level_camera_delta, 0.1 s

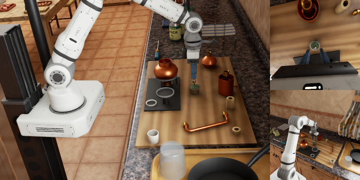R 175 674 1269, 0 100 0, -19 0 -98, 34. Camera 784, -6 50 87, 99 11 0

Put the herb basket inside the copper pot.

R500503500500501500500
